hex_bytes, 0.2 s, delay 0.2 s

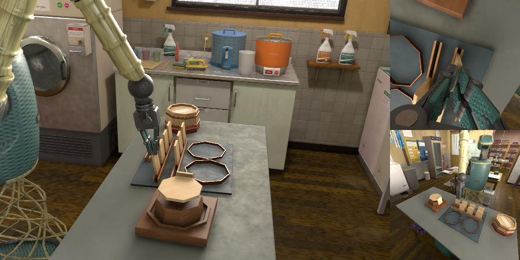R -123 601 1186, 18 98 -2, -98 18 10, 8. Camera 724, 2 40 91, 100 -4 0

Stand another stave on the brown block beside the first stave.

7FE7B46338287D570DFF6
